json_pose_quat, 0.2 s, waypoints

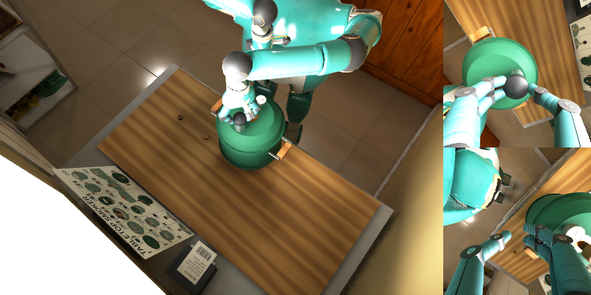R 271 -46 1182, -2 -2 -100, 89 45 -3, 19, tips 0 -18 146, 12 18 146, -12 18 147. L 475 -46 1197, 1 0 -100, 66 -75 0, 32, tips 0 24 144, 12 -25 146, -12 -25 145. Base. Camera 959 131 2087, -38 -20 -90, -34 94 -6
{"right": {"position": [0.271, -0.046, 1.182], "rotation": [0.005, -0.526, -0.850, 0.012], "gripper": 0.019, "thumb": [0.000, -0.018, 0.146], "index": [0.012, 0.018, 0.146], "middle": [-0.012, 0.018, 0.147]}, "left": {"position": [0.475, -0.046, 1.197], "rotation": [0.001, -0.935, -0.354, -0.005], "gripper": 0.032, "thumb": [0.000, 0.024, 0.144], "index": [0.012, -0.025, 0.146], "middle": [-0.012, -0.025, 0.145]}, "base": [0.000, 0.000, 0.000]}

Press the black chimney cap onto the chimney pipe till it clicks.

{"right": {"position": [0.272, -0.046, 1.182], "gripper": 0.020, "middle": [-0.012, 0.017, 0.147]}, "left": {"position": [0.475, -0.047, 1.181], "rotation": [0.002, -0.936, -0.353, -0.003], "gripper": 0.018, "thumb": [0.000, -0.009, 0.127], "index": [0.012, 0.004, 0.135], "middle": [-0.012, 0.002, 0.135]}}
